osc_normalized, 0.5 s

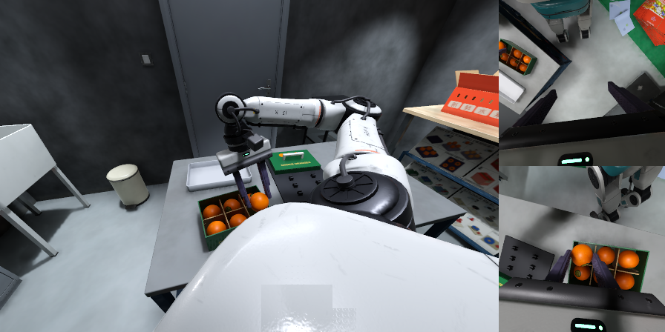R 237 -402 116, -28 -1 -96, 66 72 -20, 53. L 438 47 440, 0 0 -100, 0 100 0, 128. Base. Head -64 35. Camera 108 -79 476, 35 -73 -58, -90 -43 0

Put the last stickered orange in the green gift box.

[-0.003, -0.002, -0.207, 0.000, 0.000, 0.000, 0.00, 0.000, 0.000, 0.000, 0.000, 0.000, 0.000, -1.00, 0.000, 0.000, 0.000, 0.000, 0.000]
